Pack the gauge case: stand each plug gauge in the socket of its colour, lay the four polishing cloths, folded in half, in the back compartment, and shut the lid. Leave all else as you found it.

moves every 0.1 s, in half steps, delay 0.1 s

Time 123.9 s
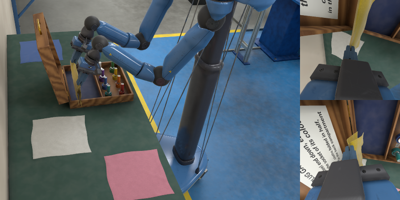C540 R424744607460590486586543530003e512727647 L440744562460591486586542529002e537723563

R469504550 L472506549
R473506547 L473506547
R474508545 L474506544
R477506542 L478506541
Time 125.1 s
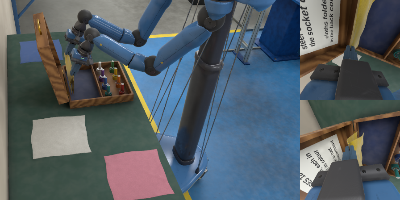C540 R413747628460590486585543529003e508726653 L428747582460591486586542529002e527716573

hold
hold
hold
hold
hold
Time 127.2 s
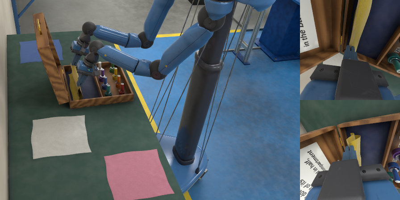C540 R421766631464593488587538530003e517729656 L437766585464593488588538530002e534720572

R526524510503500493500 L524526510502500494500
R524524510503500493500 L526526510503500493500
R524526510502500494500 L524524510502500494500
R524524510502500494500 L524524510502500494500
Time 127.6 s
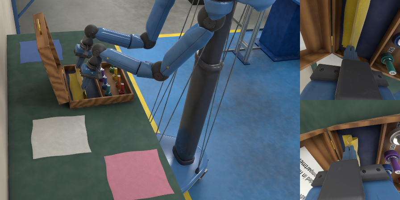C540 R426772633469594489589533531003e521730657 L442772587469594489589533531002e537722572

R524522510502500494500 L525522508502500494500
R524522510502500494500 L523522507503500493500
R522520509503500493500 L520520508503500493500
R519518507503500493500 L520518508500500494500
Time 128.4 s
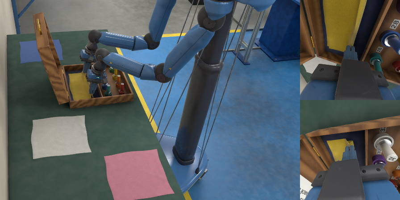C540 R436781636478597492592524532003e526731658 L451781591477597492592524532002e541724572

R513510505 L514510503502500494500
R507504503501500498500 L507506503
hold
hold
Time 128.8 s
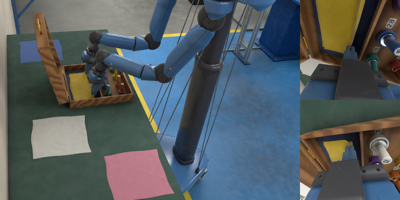C540 R438783637480598493592521532003e527732658 L454783592480598494592521532002e541724572

hold
R500500500
R500500500500500500519 L500500500500500500520
hold
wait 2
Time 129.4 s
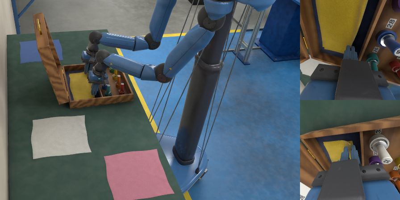C540 R438783637480598493592521532018e527732658 L453783592480598494592521532008e541724572

hold
hold
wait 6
R502488501 L504488501
R504478501 L506476502
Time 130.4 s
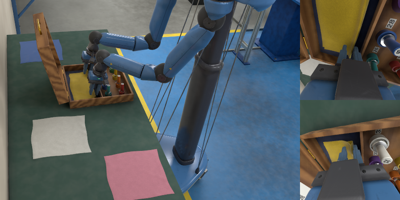C540 R438783637480598493592521532022e527732658 L454783592480598494592521532022e541724572

R507470503 L506470502
R507466503 L507466503
R509462504 L509462504
R511460504500500500508 L511460504500500500508
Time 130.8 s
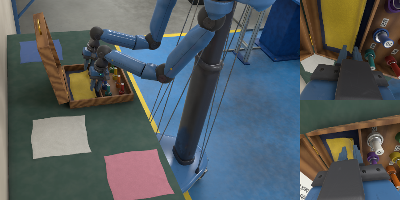C540 R439776637480598493592521532022e528732658 L455776592480598494592521532022e542724572

R511460504 L511460504
R509460504500500500518 L509460504500500500518
R507460503 L507462503
R507464503501500498516 L507464503498500499518
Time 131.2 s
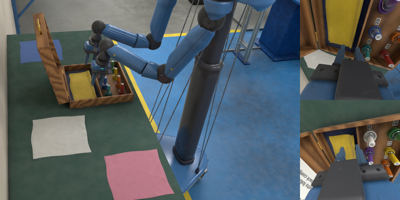C540 R441767638480598493592522532040e528732659 L457767593480598494592521532039e543725572

R506470502 L506468502
R504476501 L504476501500500500500
R502484501 L502486501
hold
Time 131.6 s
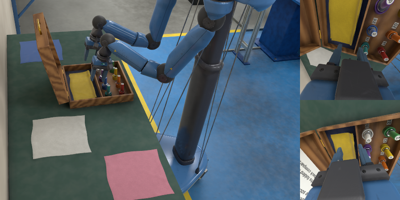C540 R443761639480598493592521532050e527732658 L458761594480598493592521532050e543724572

hold
hold
B500502500
B500509500
B500520500
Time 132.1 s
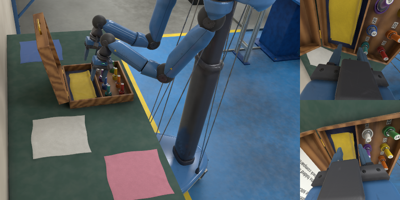C540 R443760638481598493592521532050e527731658 L458760593480598493592521532050e543724572

B500531499
B501540499
B501547500
B500552500
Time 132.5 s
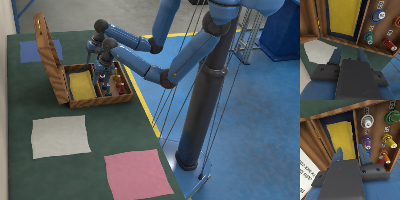C540 R448760625481598493593521532050e531731647 L463760580480598493593521532050e547724561

B500557499
B501559499
B501560499
B501559499
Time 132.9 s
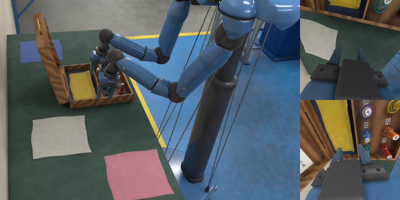C540 R456760601481598493593521532050e540731623 L472760556480598493593521531050e555724537

B501556499
B500552500
B500546500
B500538500
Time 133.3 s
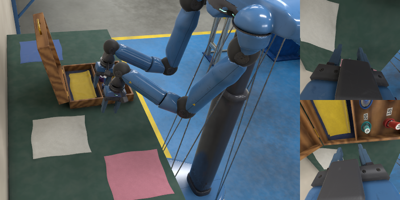C540 R465760577481598494593520532050e548731599 L480760532480598494593521531050e564724513

B501529499
B500520499
B500510500
hold
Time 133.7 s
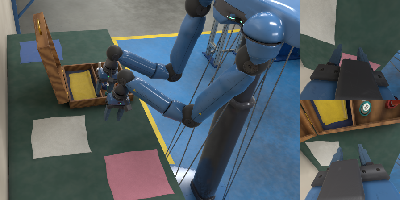C540 R469760566480598494593521532050e553731587 L484760521480598494593521531050e568724501

hold
hold
hold
hold
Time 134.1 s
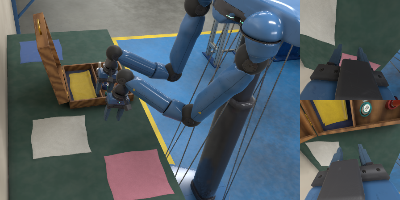C540 R469761568481598493593521532050e553731586 L484760522480598493593521531050e568724500

R503498493 L503500493 B500500500
R512500481 L512500481
R521502467501500498500 L520500469501500498500
R530502456501500496500 L527502457501500496500
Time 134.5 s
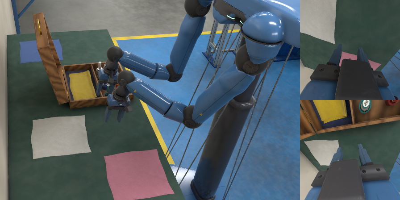C540 R470761564481598494593520532050e554732586 L486761519480598493593521531050e570725499

R533502448501502496500 L532504446501500496500
R536504439501502496500 L536506439501500496500
R540508434501500496500 L538508435502500494500
R544510431502500494500 L539510432502502494500
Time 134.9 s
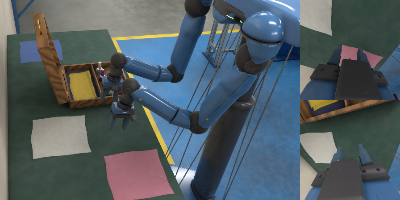C540 R478761552483598495593517531050e556732585 L493762507483598495593518531050e576728494

R544510429500500494500 L543510429500502494500
R543512427500502494500 L544512425500500494500
R545514423500502494500 L542514424502500494500
R545514421500500494500 L543516422502502494500
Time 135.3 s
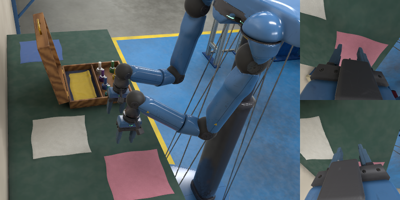C540 R487764536488599497594513530050e556732582 L502764491488599497594513531050e584730489

R545514421500500494500 L544516420500502494500
R546516419502502494500 L545516417500502494500
R547518417503502493500 L545518417500500494500
R544520418501500492500 L544522420501500492500
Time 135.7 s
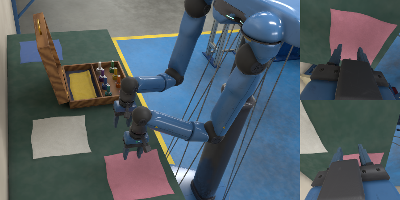C540 R497768518492600499595508530050e554731576 L511768472492600498595508529050e591732486

R542522424500500494500 L540524423501502492500
R536526435500502494500 L535526432500502494500
R530528443500502494500 L530528443500500496500
R524532454500500496500 L524532454501500496500
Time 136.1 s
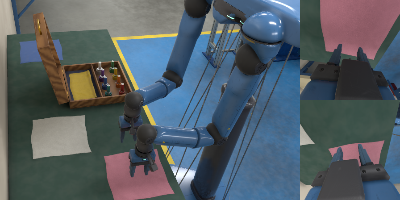C540 R506773502497600500596503529050e552729568 L520774456497600500596503529050e594732484

R521536463 L519536462501500496500
R515540472499500497500 L515540472
R510540480 L512540481499500497500
R506526490501500498500 L505526491
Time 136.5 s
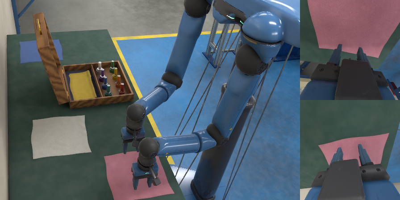C540 R510782494499600500596500529050e551727563 L524782448499600501596501529050e595732483

hold
L500500500
hold
hold
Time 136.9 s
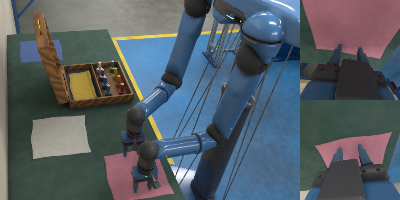C540 R510784493500600501596500529050e551727562 L524784448500600500596500529050e595732483

L500498500
hold
L498498499
hold
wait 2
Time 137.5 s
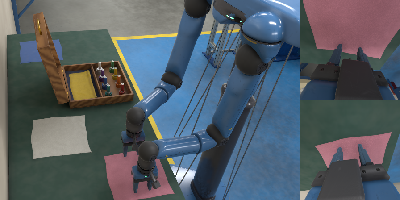C540 R510784493500600501596500529050e551727562 L524784448500600500596500529050e595732483

R503508503 L506508502
R507518505 L509518505
R505522504 L505520504
R502518501 L502518501
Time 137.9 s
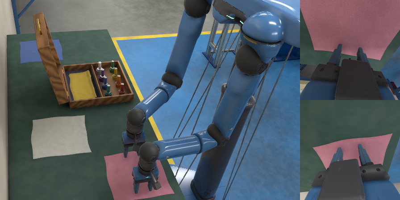C540 R511787494500600501596500529050e551727562 L525787448500600500596500529050e596732484

R500512500 L500514500
R501508498 L500510500
R500506500
L500502500
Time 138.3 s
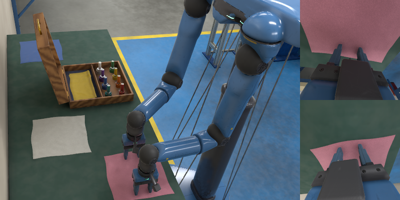C540 R511789494500600501596500529050e551727562 L525789448500600500596500529050e596732484

R500502500498500499492 L500502500500500500492
R500504500
R500504500500500500500 L500502500
hold
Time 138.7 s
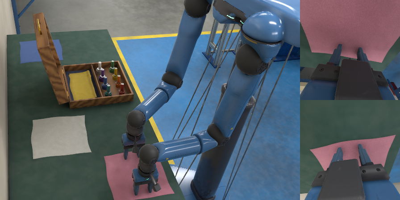C540 R511789494500600500596500529050e551727563 L525789448500600500596500529050e596732484

hold
hold
R500504500500500500492 L500502500500500500493
hold
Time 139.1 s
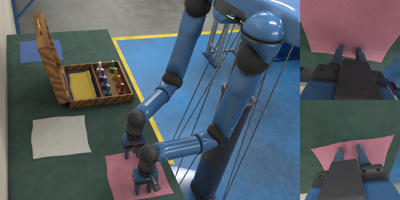C540 R511789494500600500596500529036e551727562 L525789448500600500596500529036e596732484

hold
hold
R500502500500500500493 L498502499500500500493
hold
hold
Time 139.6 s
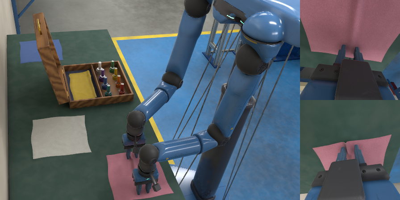C540 R511789494500600500596500529029e551727562 L525789448500600500596500529029e596732484

hold
R500504500500500500492 L500502500500500500492
hold
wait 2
R499502502500500500492 L498502499500500500492
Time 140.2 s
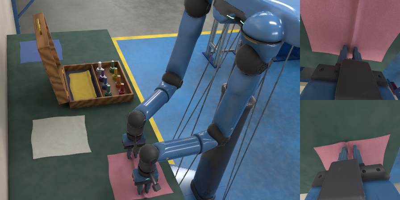C540 R511789494500600500596500529021e551727562 L525789448500600500596500529021e596732484

hold
hold
hold
R500504500500500500493 L500502500500500500493
R500504500500500500493 L500502500500500500493
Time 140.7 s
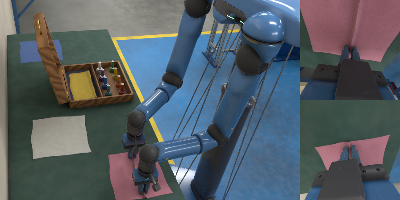C540 R511789494500600500596500529014e551727563 L525789448500600500596500529013e596732484

R499502502 L500502500500500500495
R499502502500500500495
hold
hold
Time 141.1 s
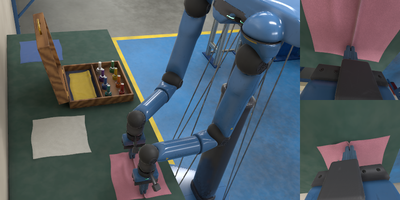C540 R511789494500600500596500529002e551727563 L525789448500600500596500529002e596732484

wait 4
R499492502 L500490500
R499480502 L500478500
R500470500 L500470500
R502466501 L501466498499500502500
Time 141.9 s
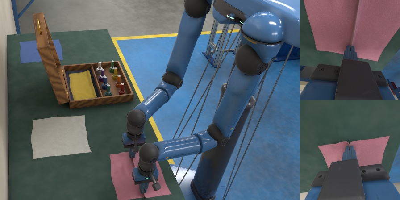C540 R511787494500600500596500529002e551727563 L525787448500600500596500529002e596732484

R502462501499500502500 L501464498
R500460500499500504500 L502462501499500504500
R500460500500500506500 L500458500498500506500
R500458500500500506500 L500458500500500504500
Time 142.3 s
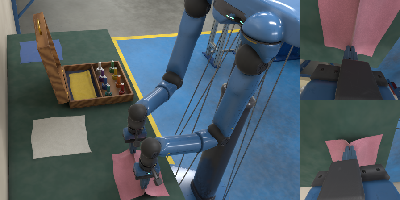C540 R511779494498600499596502529002e552728563 L525779448498600499596502529002e597732484

R500456500498500506500 L500456500500500506500
R498456499497500507500 L498456499497500507500
R497456501498500512500 L498456499496500511500
R496456500496500516500 L497456497494500515500
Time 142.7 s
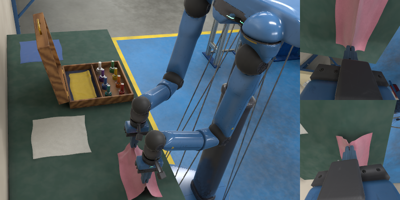C540 R511770494493600498596507529002e553728564 L525770448493600498596507529002e597732484

R494456500495500518500 L497456497494500517500
R494458500495500518500 L494458498495500518500
R492460499496500516500 L491460496496500516500
R488462498497500514500 L489462496494500515500
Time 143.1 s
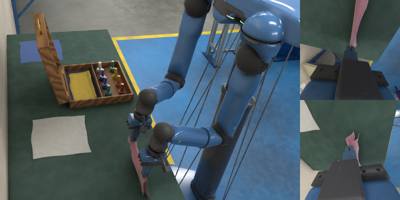C540 R510760493481598494594520528002e555728565 L524760448481598495594520528002e600732486

R484464498497500514500 L485464499495498513500
R480466501495500513500 L483466500496498511500
R478468502496498511500 L480468503496498511500
R474472505498498512500 L479472505496498511500
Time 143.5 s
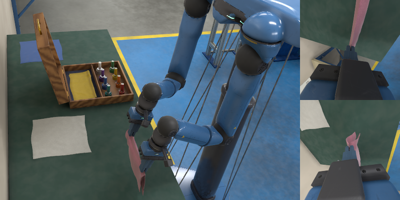C540 R507752493471595491591530528002e555728564 L520752447471595491591530528002e600732486

R474474505498498510500 L477474504496498509500
R474478505496498509500 L477476504496498509500
R475480503497500507500 L480480503497498507500
R480484503500500506500 L481484504498500506500
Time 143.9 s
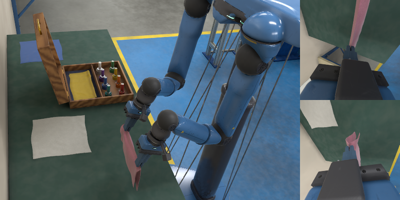C540 R501746494464593488588538528002e554728564 L515746448464592488588538529002e599732485

R489490502 L489490502499500504500
R497496501499500502500
hold
hold
